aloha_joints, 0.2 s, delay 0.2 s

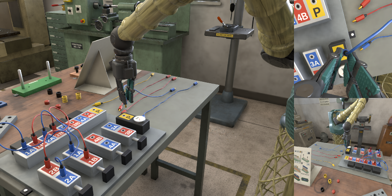R joints 125 -10 -62 117 64 -59 13, 533 -580 135, 0 1 -100, -97 24 1, 14. Torso joints 635. Camera 1036 171 548, -57 -71 -42, -77 63 -1
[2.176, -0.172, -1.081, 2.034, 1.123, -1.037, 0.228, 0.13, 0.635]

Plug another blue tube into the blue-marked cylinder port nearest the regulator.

[2.185, -0.241, -1.027, 2.063, 1.142, -0.916, -0.005, 0.07, 0.635]
